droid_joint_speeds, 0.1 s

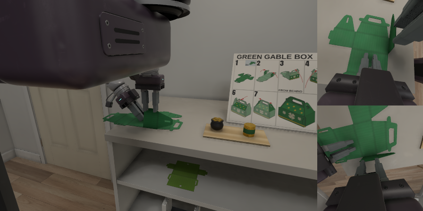R joints -22 58 6 111 0 6 23, 384 -57 81, -1 0 -100, -2 -100 0, 29. L joints -6 67 32 72 -96 -40 15, 435 4 19, -1 -65 -76, -100 1 0, 14. Torso joints 843. Base. Camera -196 -304 290, 89 33 -30, 34 -94 -2

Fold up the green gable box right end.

[0.11, 0.30, -0.10, -0.44, 0.00, 0.24, -0.10, 0.76, 0.00, -0.01, 0.01, 0.00, 0.01, 0.00, -0.01, 0.85, 0.000, 0.000, 0.000, 0.00]
